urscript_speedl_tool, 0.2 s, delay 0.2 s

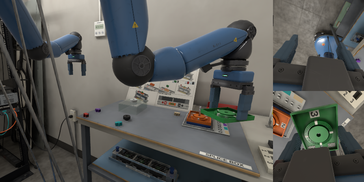R 285 138 422, 0 100 -1, 27 -1 -96, 89. L -391 84 942, 0 100 0, 94 0 -33, 94. Base. Camera 261, 1 20 98, 100 -3 0

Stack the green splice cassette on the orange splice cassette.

speedl(in_tool([-0.006, -0.095, -0.002, -0.01, -0.01, 1.35]), a=5) # right
rq_move(26) # right
speedl(in_tool([0.000, 0.000, 0.000, 0.00, 0.00, 0.00]), a=5) # left
rq_move(0) # left
set_base([0.000, 0.000, 0.00])
